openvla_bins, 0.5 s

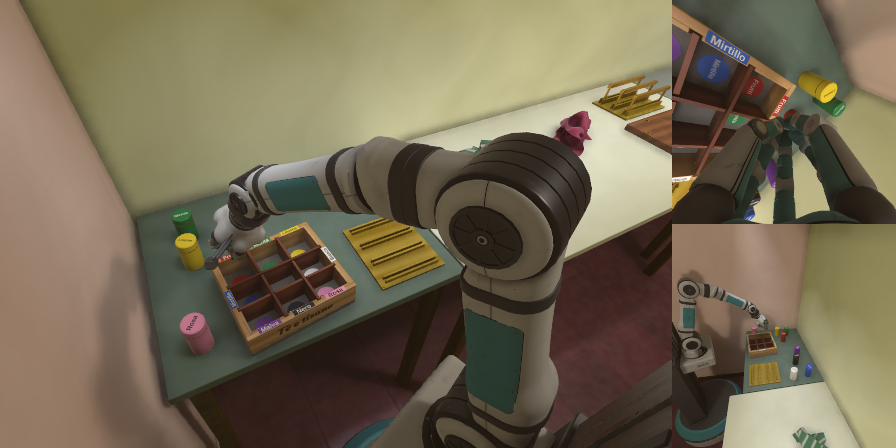R -227 42 829, -39 37 84, -14 -93 35, 7, tips 0 -10 149, 13 -4 148, 8 10 148, -5 9 152, -9 -2 152. Base. Camera 786, 1 -70 -71

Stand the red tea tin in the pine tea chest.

109 90 168 121 142 129 64 128 112 128 142 123 128 137 140 128 117 142 126 111 123 126 128 128 128
